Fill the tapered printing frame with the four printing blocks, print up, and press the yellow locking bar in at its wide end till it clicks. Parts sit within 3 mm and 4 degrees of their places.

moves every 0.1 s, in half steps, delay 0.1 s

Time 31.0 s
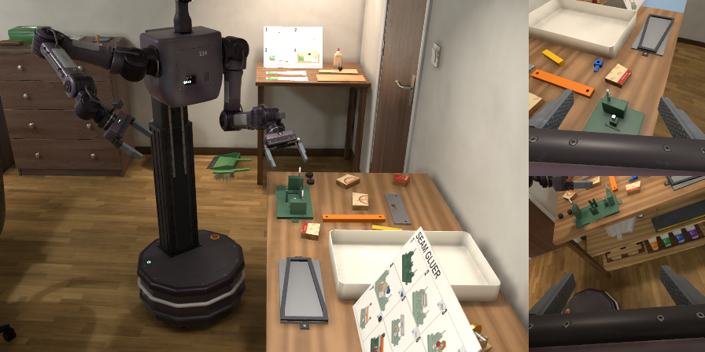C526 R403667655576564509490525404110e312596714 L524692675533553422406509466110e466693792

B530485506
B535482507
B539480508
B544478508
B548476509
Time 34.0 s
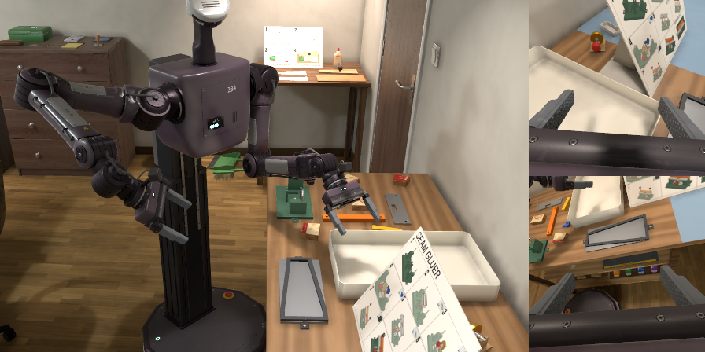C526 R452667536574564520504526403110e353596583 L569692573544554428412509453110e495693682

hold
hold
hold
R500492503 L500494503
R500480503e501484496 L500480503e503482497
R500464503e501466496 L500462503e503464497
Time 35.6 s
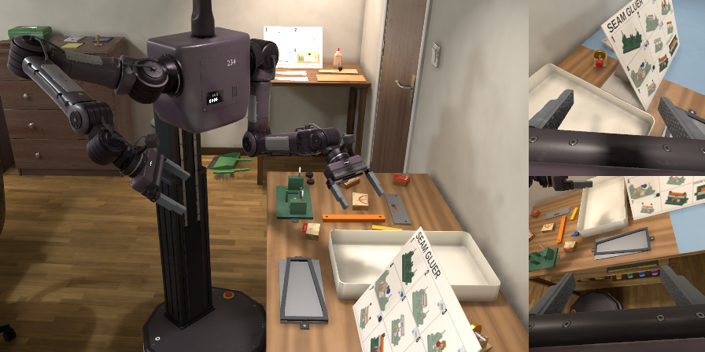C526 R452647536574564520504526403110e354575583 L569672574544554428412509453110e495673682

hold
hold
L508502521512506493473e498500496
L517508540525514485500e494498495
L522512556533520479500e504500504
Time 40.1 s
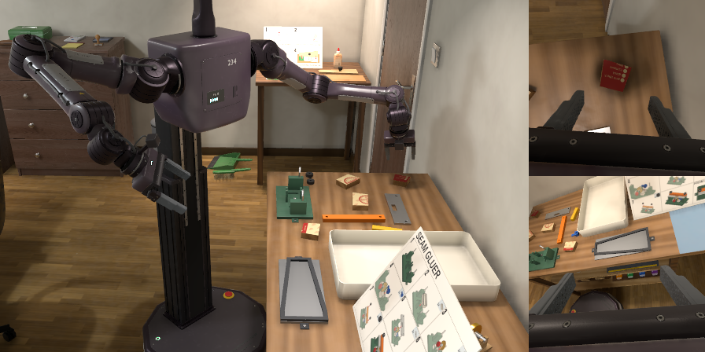C526 R453646536574564520504525403110e354575583 L635707726521590537594492466083e551637730

L505550521509512508500
L500534506
hold
hold
hold
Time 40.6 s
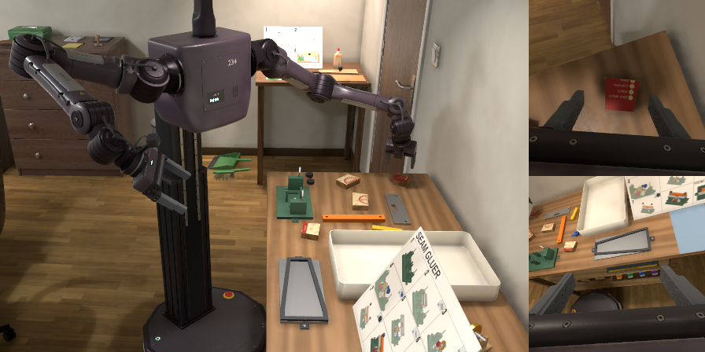C526 R453646536574564520504525403110e354575583 L636716730519589541591500458083e552637728

hold
L496498499
hold
hold
hold
L512514508
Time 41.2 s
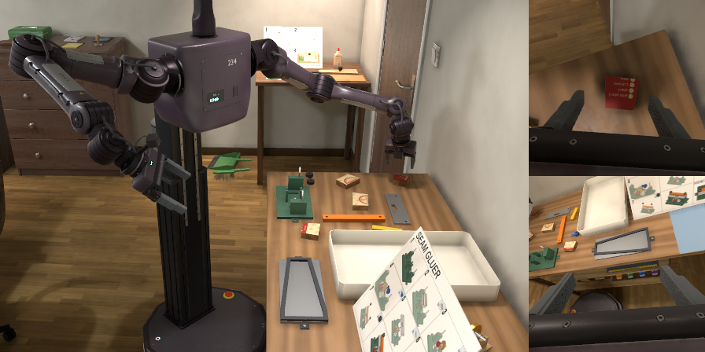C526 R453646536574564520504525403110e354575583 L636716730519589541591500458083e551637729

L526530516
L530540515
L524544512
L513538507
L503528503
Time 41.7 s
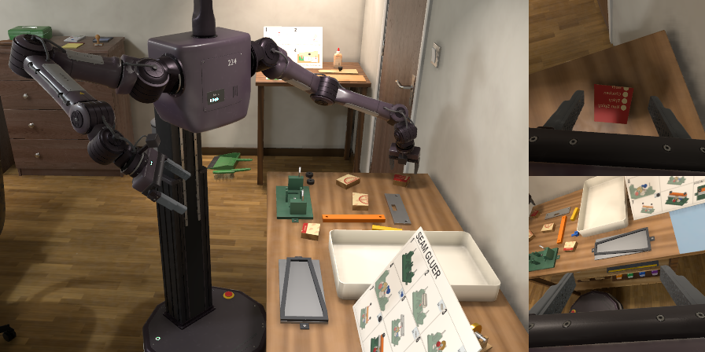C526 R453646536574564520504525403110e354575583 L642725733518589541591501458083e556638719

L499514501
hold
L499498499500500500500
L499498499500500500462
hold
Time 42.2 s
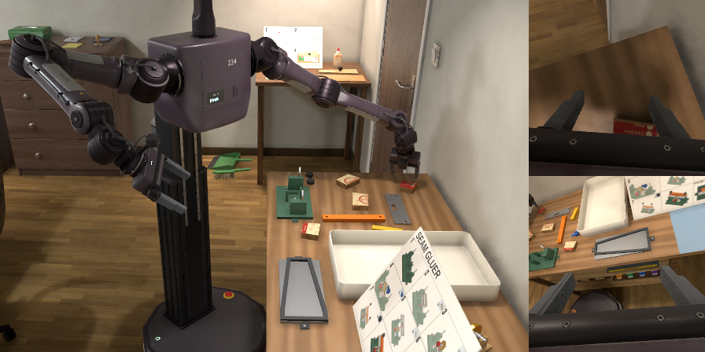C526 R453646537574564520504525403110e354575583 L643728733519589541591500458083e556638717

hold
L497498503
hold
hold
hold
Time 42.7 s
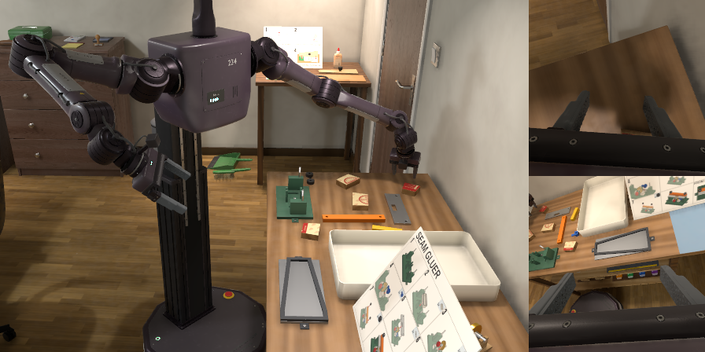C526 R453646536574564520504525403110e354575583 L643728733519589541591500458055e556638718

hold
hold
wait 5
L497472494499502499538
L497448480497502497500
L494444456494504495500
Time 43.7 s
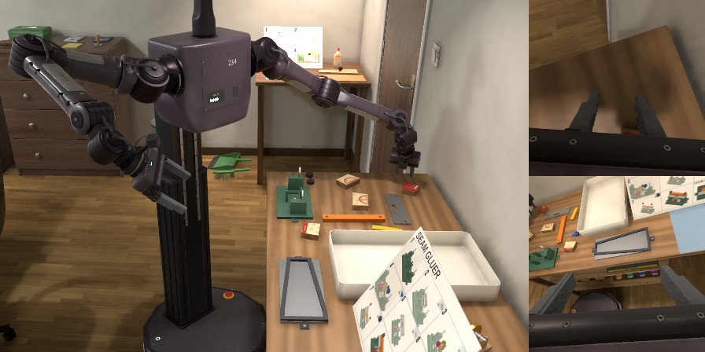C526 R453646536574564520504525403110e354575583 L643724732520589541590499457045e555637722

L492450432494508495500
L490456422499508499500
L490468422503506503500
L491492439503502506500
L493514463503500506500
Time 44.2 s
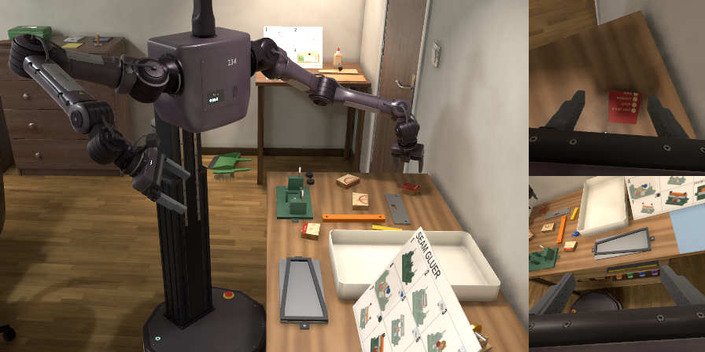C526 R453646536574564520504525403110e354575583 L641714713524589538588497452083e555639720

L495514485503500503500
hold
hold
hold
B500500499
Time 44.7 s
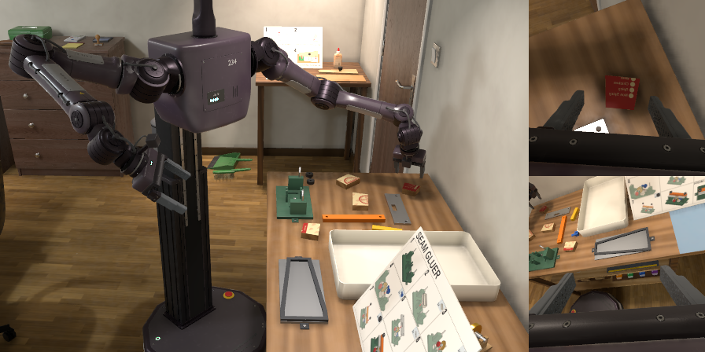C526 R453646537574564520504525403110e354575583 L640716710522589540588500452083e555640718

B499499490
B497498473
B495497456
B493497445
B493496442
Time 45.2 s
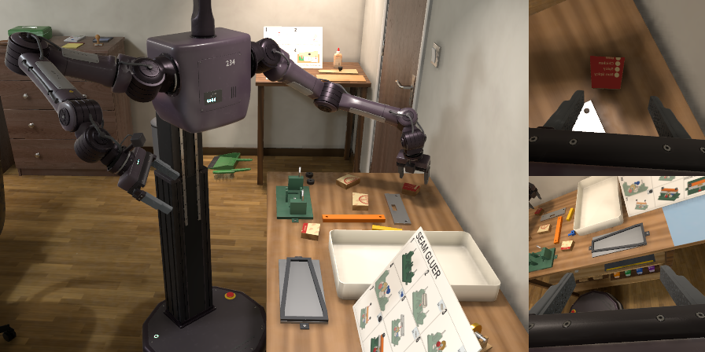C526 R439646537576564512494525403110e342575595 L642716691525589537583500444083e558640705

B494496445
B495497454
B496498469
B498499487
hold
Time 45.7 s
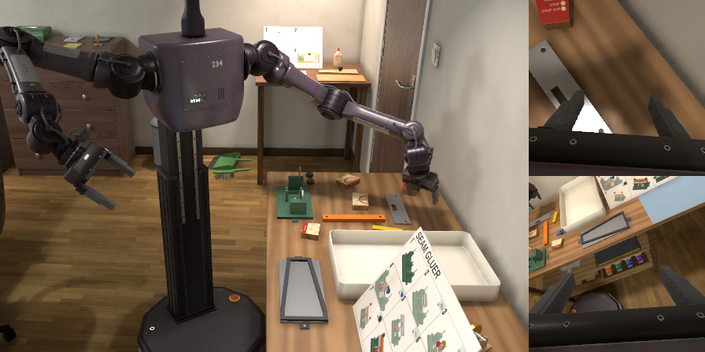C526 R413646540577564499478526406110e330575612 L640716659532589533572500431083e560640688

hold
hold
hold
hold
L499484524497498497500
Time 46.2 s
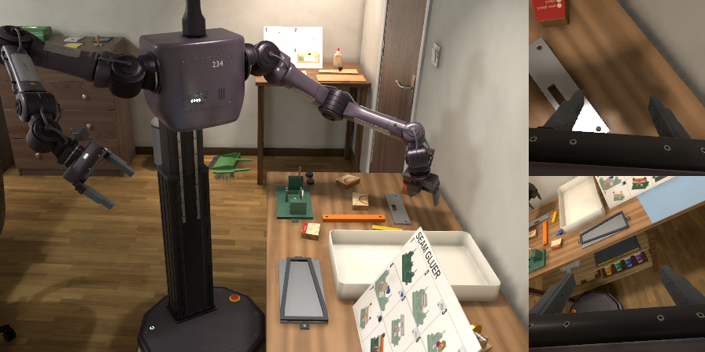C526 R414646541577564499478525406110e330575611 L640716659531589533572500431083e560640689

L504474551493494496500
L508472573491492495500
L510474586493490496500
L510480594494488497500
L510490597496486499500
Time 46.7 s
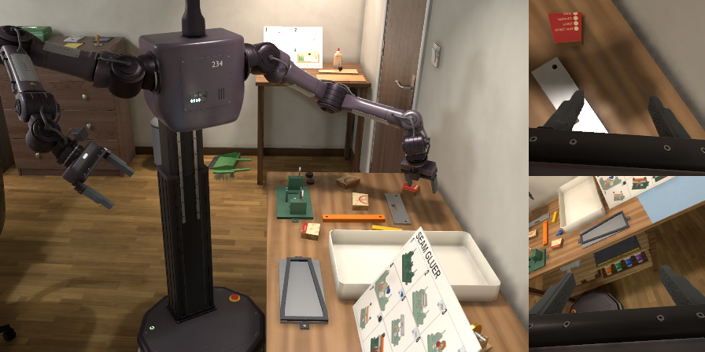C526 R413646541577564500478525406110e330575611 L642711674533590530576494435083e559636701

L509496599500484500500
L507500600503484503500
L506506599506484505500
L506512590509486505500
L504524566509490505500
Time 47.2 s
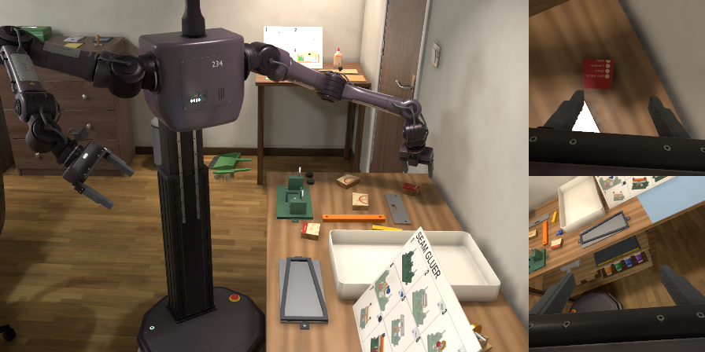C526 R413646541577564499478525406110e330575611 L645711703526590536586496448083e560630709

L500532541507492504500
L499522518
hold
hold
L496498502
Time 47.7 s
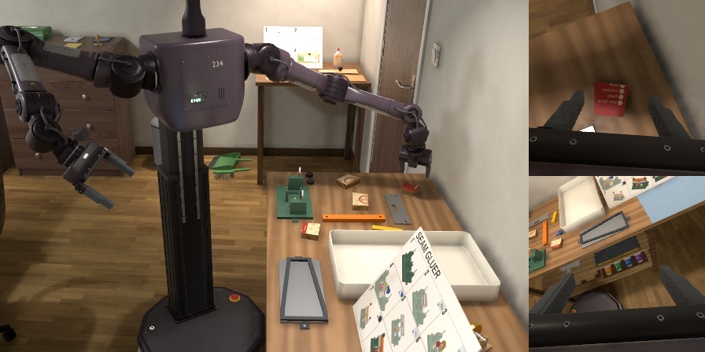C526 R414646541577564499478525406110e330575611 L646716711522589540588500452083e560631706

L497502503
L502516507
L505530510497500500500
L505538510
L503540508
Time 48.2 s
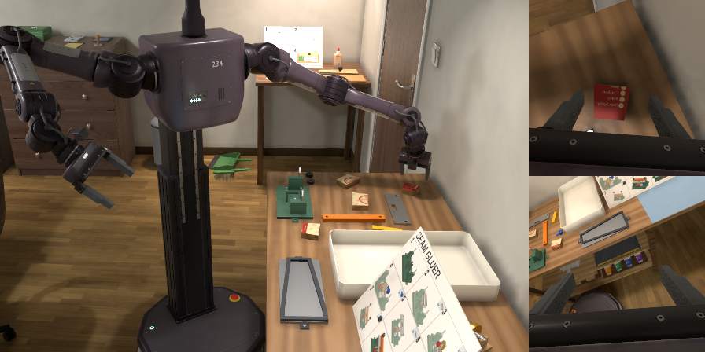C526 R413646541577564499478525406110e330575611 L647721713521589539588500452083e561633702

L502534504
L499524501
hold
hold
L497498500
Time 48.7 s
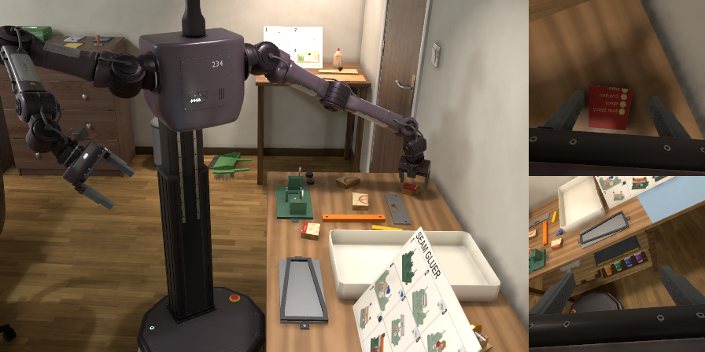C526 R413646541577564499478525406110e330575611 L647728713522589539588500452083e561635697

L497498500500500500462
hold
hold
hold
hold
hold
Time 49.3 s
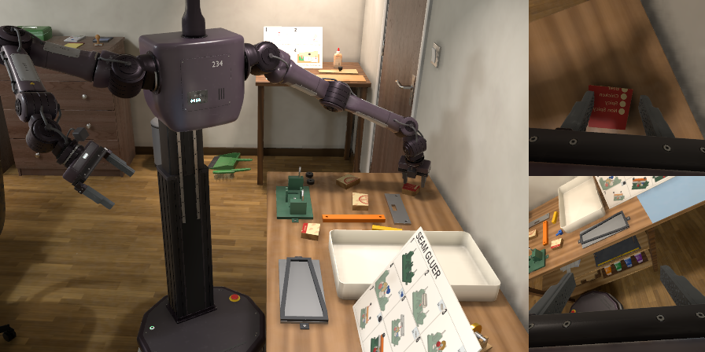C526 R413646541577564499478525406110e330575611 L647728713522589539588500452045e561635697

hold
hold
L497476500500500500538
L497452497
L494436495
L491436489500500500500
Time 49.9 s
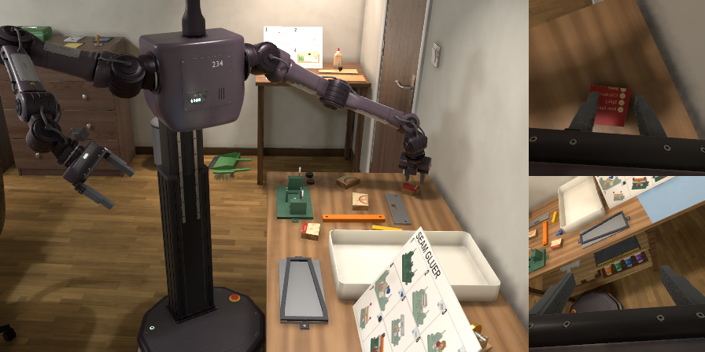C526 R414646541577564499478525406110e330575611 L647722713522589539588500452059e561632703

L491464492
L494496495
L497508497500500500500
hold
hold
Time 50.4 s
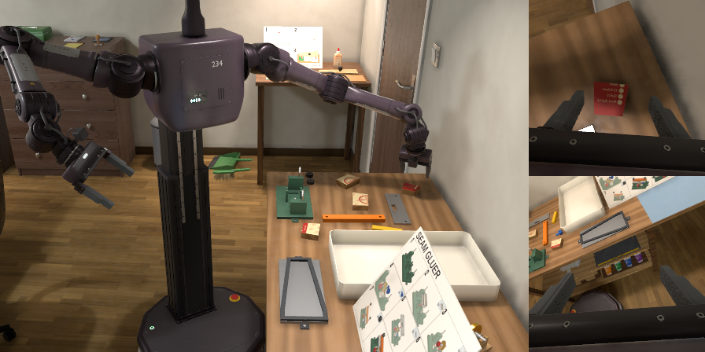C526 R414646541577564499478525406110e330575611 L646716711522589540588500452083e561631705

hold
L499514507
L502530513
L503538511
L503538508
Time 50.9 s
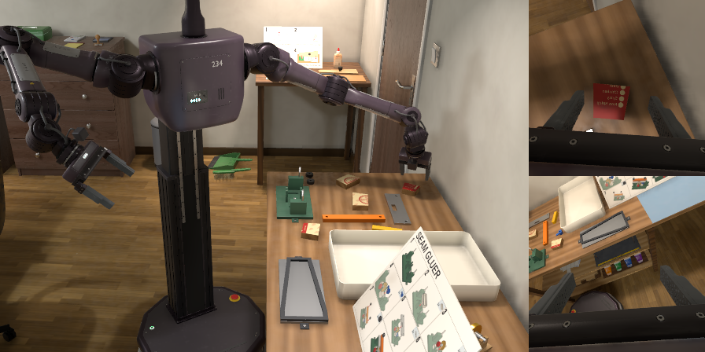C526 R413646541577564499478525406110e330575611 L647721713522589540588500452083e561633702

L502534504
L500522503
L499510501
hold
hold
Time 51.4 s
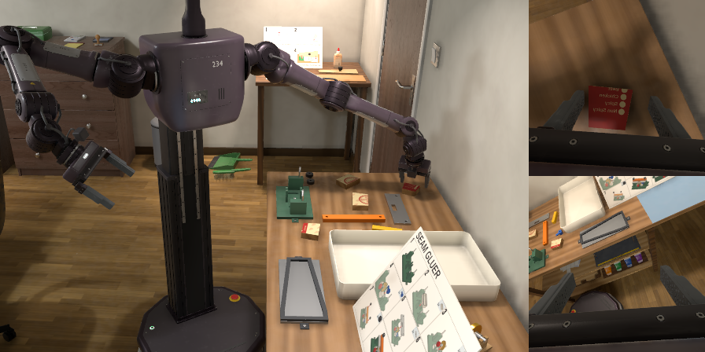C526 R413646541577564499478525406110e330575611 L648728713522589540588500452083e561634697

L496498502500500500462
hold
hold
hold
hold
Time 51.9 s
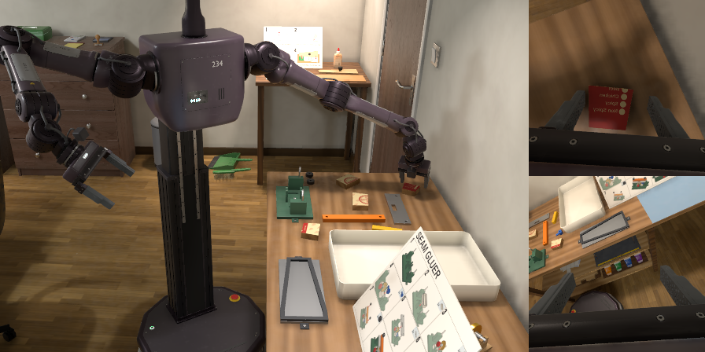C526 R413646541577564499478525406110e330575611 L647728713522589540588500452066e561635697

hold
hold
hold
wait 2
L499474499500500500538
L496450496
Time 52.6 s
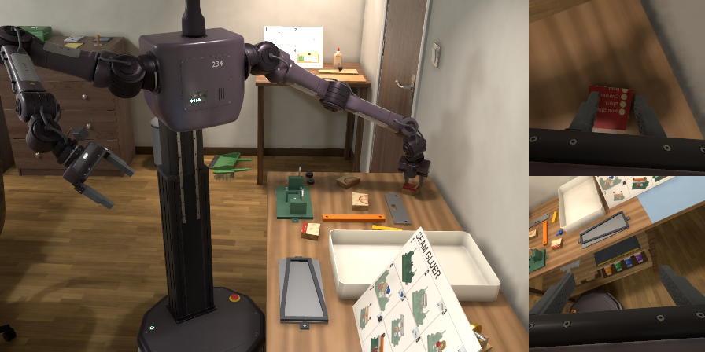C526 R414646541577564499478525406110e330575611 L647726713522589540588500452045e561634699

L494436495
L493436490
L493464490
L494498495
L496508496
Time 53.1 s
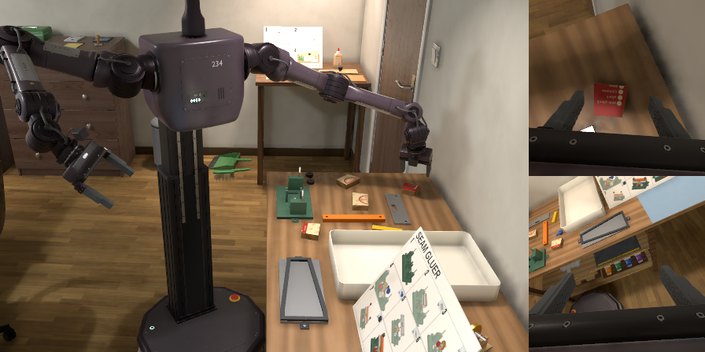C526 R413646541577564499478525406110e330575611 L646716711522589540588500452083e561630705

hold
hold
hold
L493514504
L490532507
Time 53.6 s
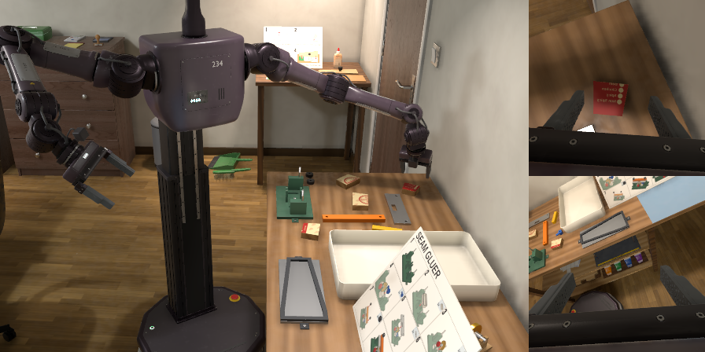C526 R413646541577564499478525406110e330575611 L646717711522589540588500452083e561630705

L489544509500502500500
L492548506
L492546506501502499500
L494538503
L496530502
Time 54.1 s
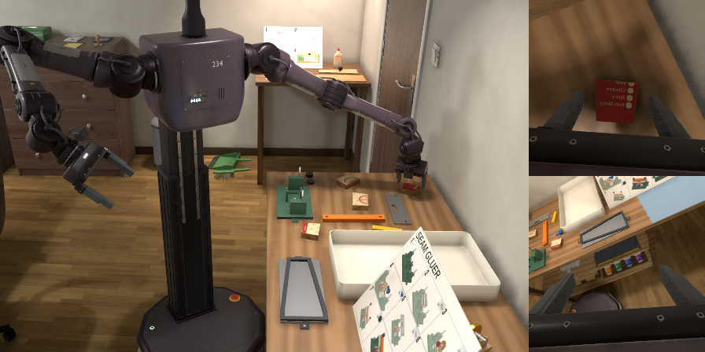C526 R414646541577564499478525406110e330575611 L644730713522589540587500451083e560636700

L496520502
L497510500
hold
hold
L497498500500500500462
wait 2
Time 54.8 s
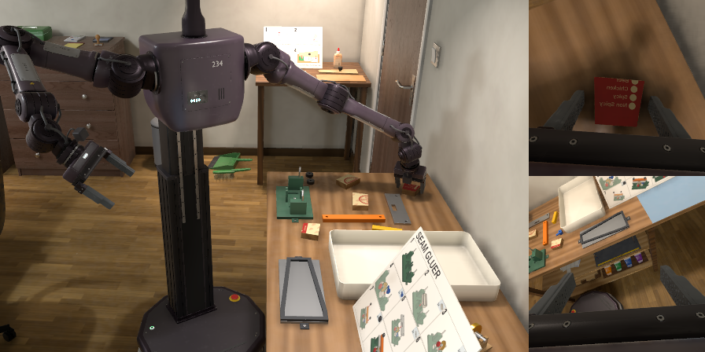C526 R413646541577564499478525406110e330575611 L644734713522589540587500451083e560637698

hold
hold
hold
hold
hold
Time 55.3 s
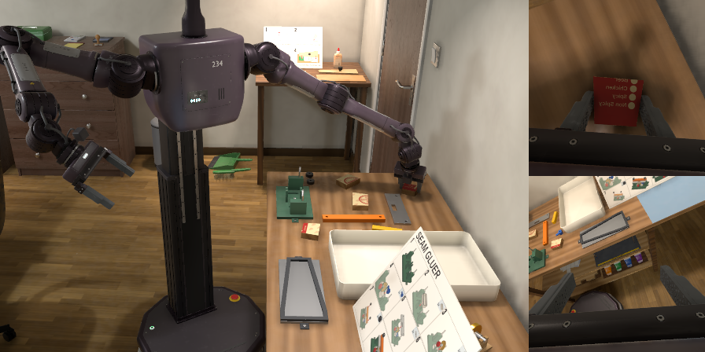C526 R413646541577564499478525406110e330575611 L644734712522589540587500451058e560637698

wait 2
L499468501499500499500e495492531
L497438500497502500500e493482554
L491416495497506500500
L484410482494510500500
L472426468494520500500
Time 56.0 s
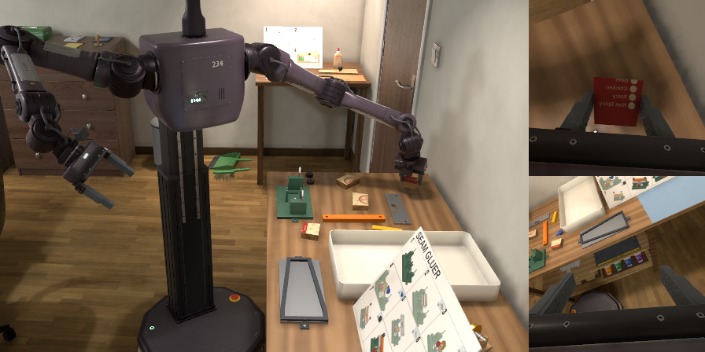C526 R414646541577564499478525406110e330575611 L643720711524589537585499448058e558631712

L460450455492526500500
L451468441490532502500e479466557
L444478431490538499500e464492556
L438484426489544495500e451510555
L435482423488546492500
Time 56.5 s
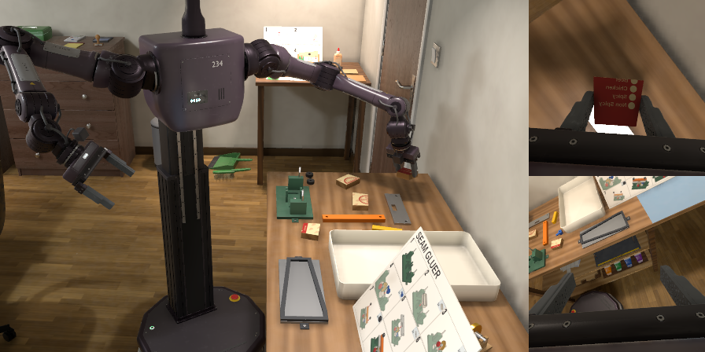C526 R414646541577564500478525406110e330575611 L631710696534592521566493425058e550625728

L434482419491548489500
L432484417494548489500
L432488417497546492500
L432492417500546494500e475514512
L431494419504546498500e487516502
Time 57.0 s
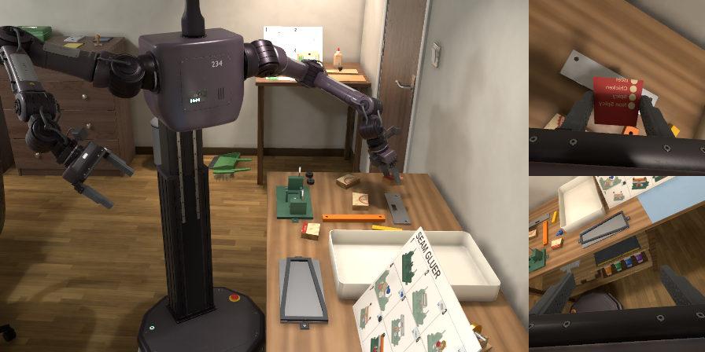C526 R413646541577564499478525406110e330575611 L613706673546589498526484405058e540627737

L429496420507544501500
L428500422509544503500
L428500422509544503500
L428498422506544503500
L427498420507544501500
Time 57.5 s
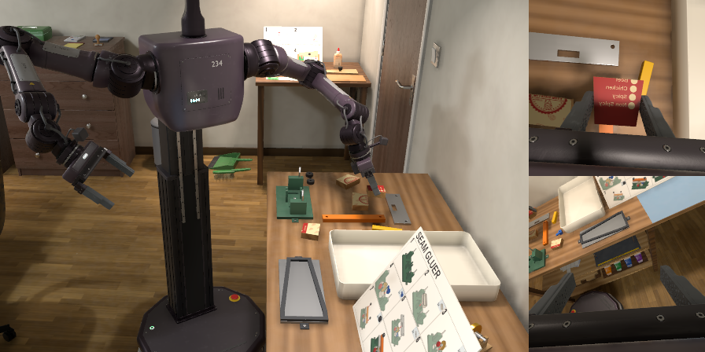C526 R413646541577564499478525406110e330575611 L593706650542590486484492402058e547624732

L427500420506544500500
L430498423506546500500
L428498425504546498500e518528457
L430500423504544496500
L427500420503544497500
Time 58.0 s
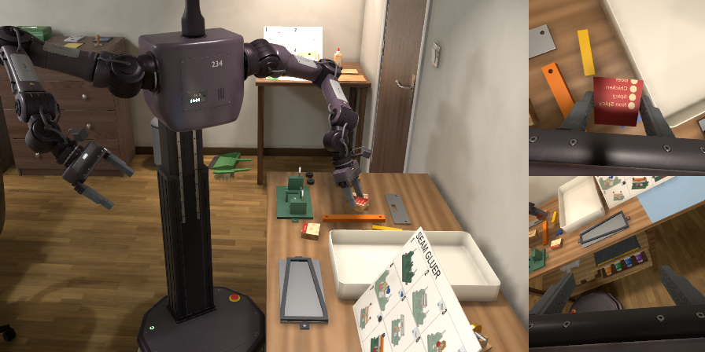C526 R413646540577564500478525406110e330575611 L573706629534591475444498417058e555628720

L427500420504546498500
L425506422503546500500
L425508422501546501500
L427510423500544503500
L427512423500544503500
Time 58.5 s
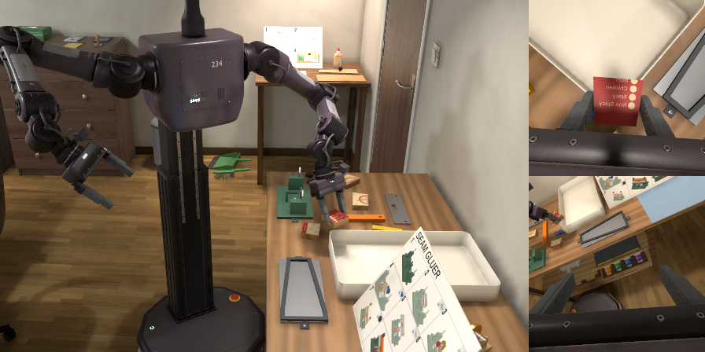C526 R413646540577564499478525406110e330575611 L552707606522591465414501450058e552645704

L427512423497546503500e481544438
L427512423496546502500
L428518427494544500500
L440532438493538499500
L453546453494528500500
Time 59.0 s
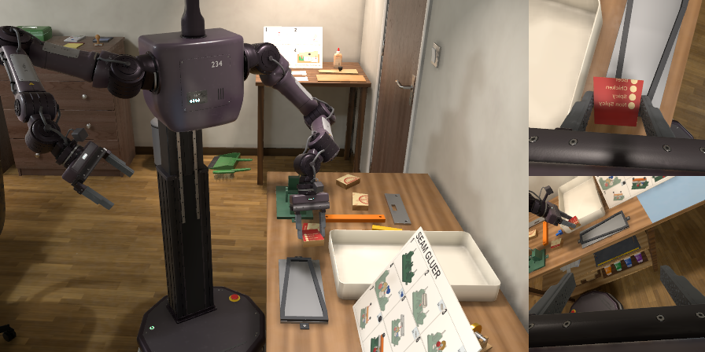C526 R413646540577564499478525406110e330575611 L532712584504590457400500490058e547654688

L474550475496516502500
L491546495497506500500
L502526504
L503508506499500501500
L502500504
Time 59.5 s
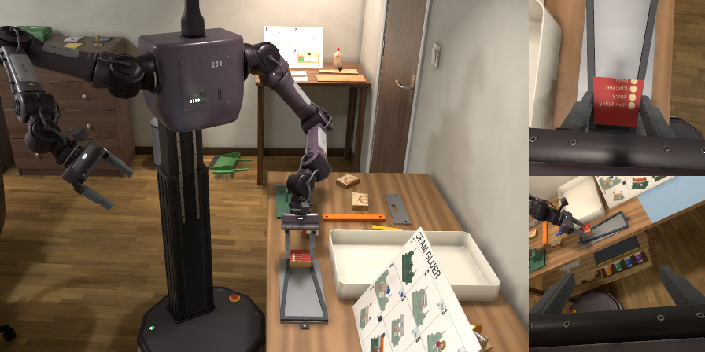C526 R413646540577564499478525406110e330575611 L527723579499589455400500501058e546656686

hold
hold
hold
L503498503
hold
hold
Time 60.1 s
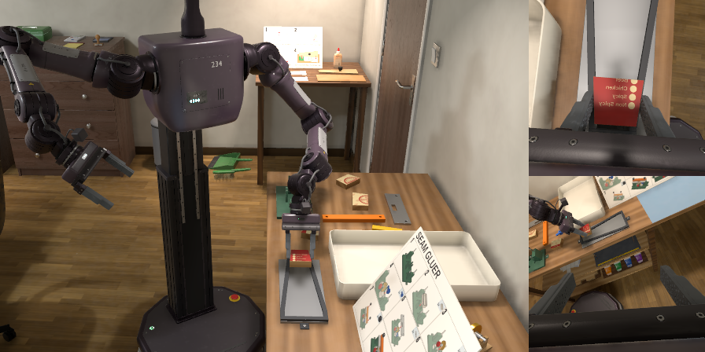C526 R413646540577564500478526406110e330575611 L527723579499589455400499501058e546656687

L502500504
L501510501
L501520501499500499500
L501522501
L501522501
L502520504
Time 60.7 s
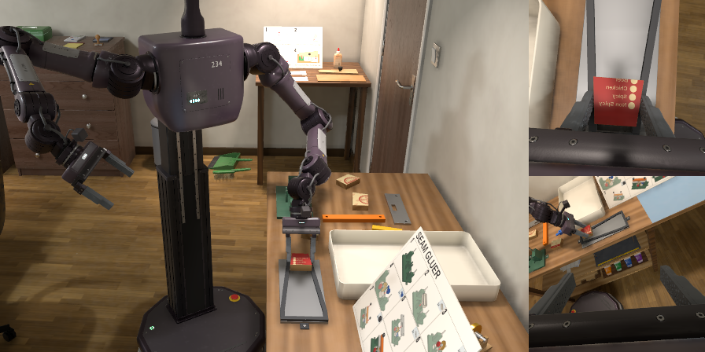C526 R413646540577564500478525406110e330575611 L527727579499589455400500501058e545656686

L500516508
L500510514
L501506520
L501502520
L499500518e496500513
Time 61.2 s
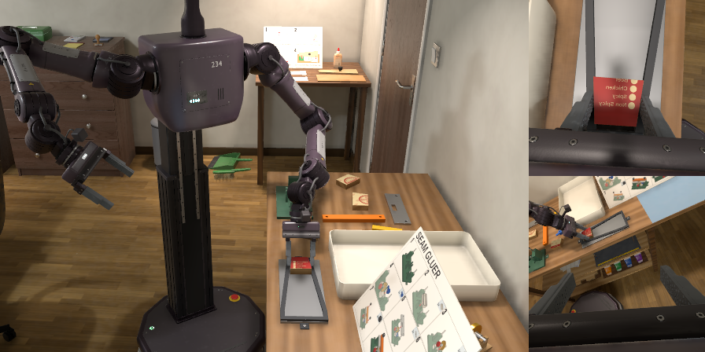C526 R413646540577564500478526406110e330575611 L528731581499589455400500501058e545656689

L499500513
L500500508
L500502506
L502504504
hold
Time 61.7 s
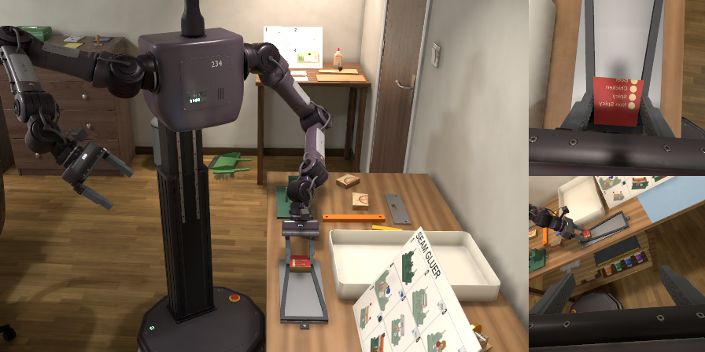C526 R413646540577564500478526406110e330575611 L527731584499589454400500502058e545655691

hold
hold
L502502504500500500513
hold
hold
hold
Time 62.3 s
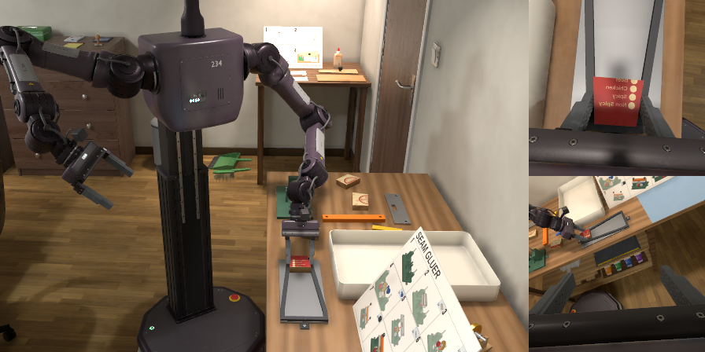C526 R413646540577564499478525406110e330575611 L527731584499589454400500502059e545655691

hold
hold
L496498504
L496476504
L499450501
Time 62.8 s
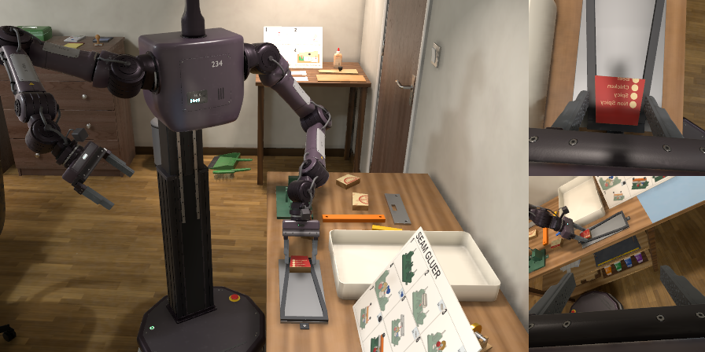C526 R413646540577564500478526406110e330575611 L527730584499589454400500502071e546655692

L501430501
L500424503
L501426501
L501438501
L501464501e500502489
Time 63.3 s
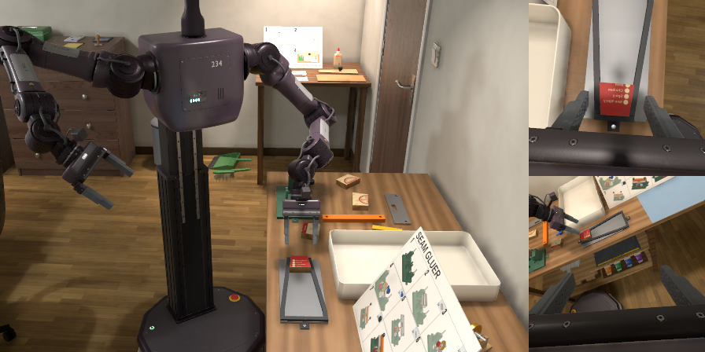C526 R413646540577564500478525406110e330575611 L528711584500589454400500501071e549652690

hold
L499498501
hold
B500500501
B500498508
B501496521
